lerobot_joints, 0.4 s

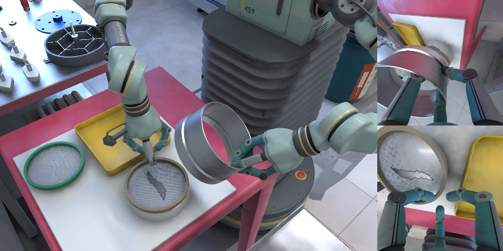R joints 93 8 -108 73 -98 80 -19, 543 28 776, -5 15 -99, -53 -84 -10, 27, tips 0 -22 133, 18 11 133, -18 11 133. L joints 32 68 -31 123 -110 65 135, 463 234 852, 41 -63 -66, -19 65 -74, 0, tips 0 10 144, 5 -2 145, -4 -1 145. Torso joints 246. Base. Camera 861 498 1457, -48 -50 -72, -72 69 0
{"right_j1.pos": 93.3, "right_j2.pos": 7.8, "right_j3.pos": -108.0, "right_j4.pos": 73.4, "right_j5.pos": -97.6, "right_j6.pos": 79.9, "right_j7.pos": -18.9, "right_grip.pos": 19, "right_thumb_x.pos": 0.0, "right_thumb_y.pos": -21.6, "right_thumb_z.pos": 132.6, "right_index_x.pos": 18.4, "right_index_y.pos": 10.9, "right_index_z.pos": 132.6, "right_middle_x.pos": -18.5, "right_middle_y.pos": 10.5, "right_middle_z.pos": 132.6, "left_j1.pos": 32.1, "left_j2.pos": 67.5, "left_j3.pos": -30.9, "left_j4.pos": 123.5, "left_j5.pos": -110.1, "left_j6.pos": 64.6, "left_j7.pos": 135.5, "left_grip.pos": 0, "left_thumb_x.pos": 0.0, "left_thumb_y.pos": 10.1, "left_thumb_z.pos": 144.2, "left_index_x.pos": 4.7, "left_index_y.pos": -2.0, "left_index_z.pos": 145.3, "left_middle_x.pos": -4.5, "left_middle_y.pos": -1.4, "left_middle_z.pos": 145.3, "t1.pos": 245.9, "forward.pos": 0.0, "left.pos": 0.0, "turn_left.pos": 0.0}

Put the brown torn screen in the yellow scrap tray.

{"right_j1.pos": 90.7, "right_j2.pos": 7.0, "right_j3.pos": -108.6, "right_j4.pos": 71.7, "right_j5.pos": -98.5, "right_j6.pos": 77.8, "right_j7.pos": -18.7, "right_grip.pos": 12, "right_thumb_x.pos": 0.0, "right_thumb_y.pos": -16.6, "right_thumb_z.pos": 132.6, "right_index_x.pos": 14.4, "right_index_y.pos": 7.9, "right_index_z.pos": 132.6, "right_middle_x.pos": -14.5, "right_middle_y.pos": 8.5, "right_middle_z.pos": 132.6, "left_j1.pos": 31.9, "left_j2.pos": 67.6, "left_j3.pos": -30.7, "left_j4.pos": 123.5, "left_j5.pos": -109.8, "left_j6.pos": 64.4, "left_j7.pos": 135.4, "left_grip.pos": 33, "left_thumb_x.pos": 0.0, "left_thumb_y.pos": -18.9, "left_thumb_z.pos": 123.2, "left_index_x.pos": -31.5, "left_index_y.pos": 18.9, "left_index_z.pos": 104.3, "left_middle_x.pos": 32.6, "left_middle_y.pos": 18.9, "left_middle_z.pos": 104.0, "t1.pos": 245.9, "forward.pos": -0.1, "left.pos": 0.0, "turn_left.pos": 0.0}
